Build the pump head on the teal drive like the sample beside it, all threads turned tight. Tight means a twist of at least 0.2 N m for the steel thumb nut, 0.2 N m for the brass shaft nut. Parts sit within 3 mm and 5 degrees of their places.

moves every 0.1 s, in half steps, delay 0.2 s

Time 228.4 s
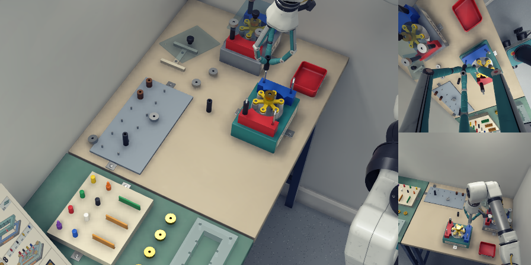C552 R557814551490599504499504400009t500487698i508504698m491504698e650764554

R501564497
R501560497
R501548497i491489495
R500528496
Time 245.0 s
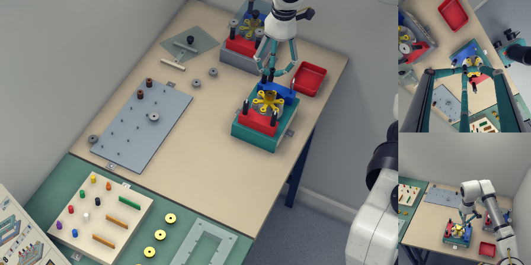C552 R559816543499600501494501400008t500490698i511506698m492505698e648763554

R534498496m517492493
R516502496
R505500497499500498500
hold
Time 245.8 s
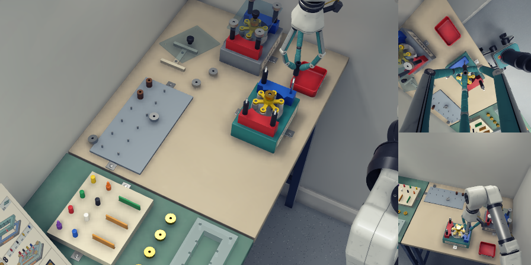C552 R575809542500600500493500400008t500490698i511506698m492505698e657766552

R497506499495498498500i482490492
R497510499495498498500
R499514498496498500500
R499514498
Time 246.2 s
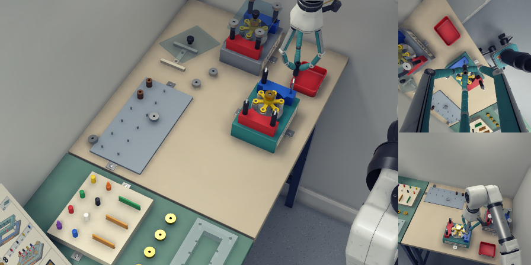C552 R574810542501600499493499400008t500490698i511506698m492505698e657766552

R499516498
R501516497i481489492m517492493
R501512497
hold
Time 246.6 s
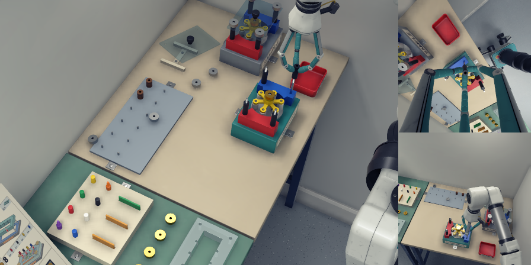C552 R574812542501600496494497400008t500490698i511506698m492505698e657767552

Ri482490492
hold
R500498496
hold
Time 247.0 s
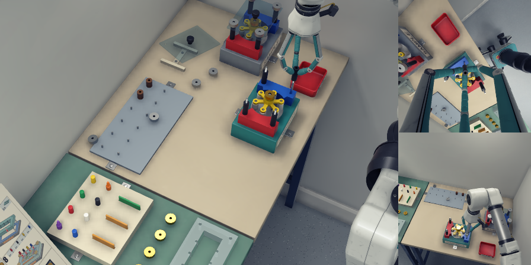C552 R574814542501600496494496400008t500490698i511506698m492505698e658768552

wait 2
R501516497
R501536497
R501556497
R501564497
R501560497t501511497i481490492
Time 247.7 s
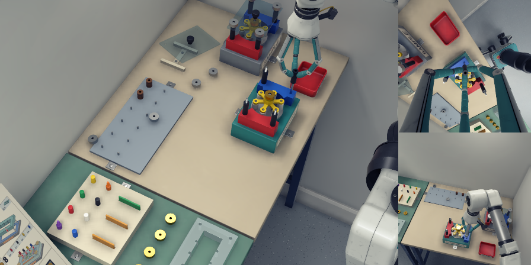C552 R574818542501600497494497400008t500490698i511506698m492505698e658769552

R501548497
R501528497
Rt501509497i483491493m515494494
Rt501507497i485493494m512495495
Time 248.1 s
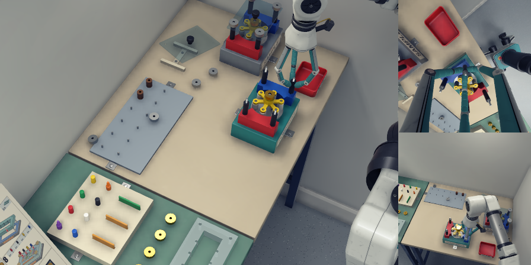C552 R574827542501600496494497400008t500490699i511506698m492505698e660772552

R501500497t501506498i487494495m510496496
Rt501505499i488494496m509497497
Rt501508497i484491493m513495495
Rt500504499i492496497m507497498
R501498497t500500499i500501500m501500500
Rt500499500i501501500m499500500
Rt500498500i501501500m499501500
Rt500498500i501501500m498501500
Rt500497500i502501500m498502500
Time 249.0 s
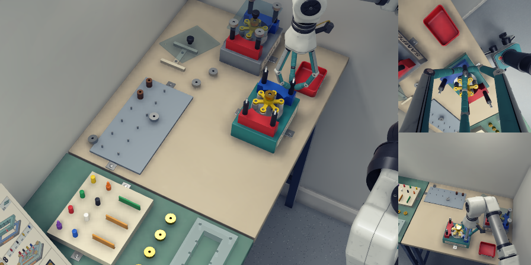C552 R574828542501600496494497400012t500489698i512507699m491506699e660772552

Rt500491500i507504500m491505500
Rt500491501
Ri504502501
Rt500497501m497501501
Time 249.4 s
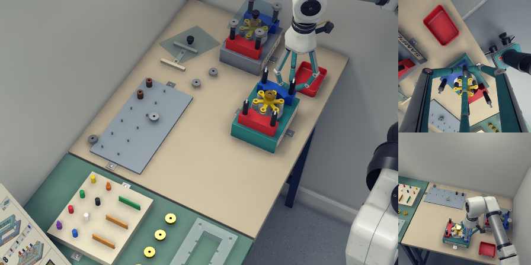C552 R574828542501600496494497400017t500486698i514509699m488507699e660772552

R501488497i501500501
R501472497
R496446500
R489418506
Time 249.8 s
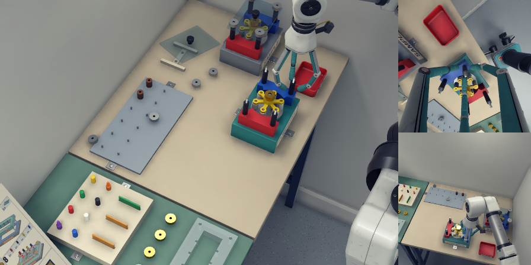C552 R574828542501600496494497400033t500477700i520512700m480511700e660772552

R469414523e464462505
R438432554503500501500e444454510
R411462579504500503500e427456512
R393488598505500504500e415460511
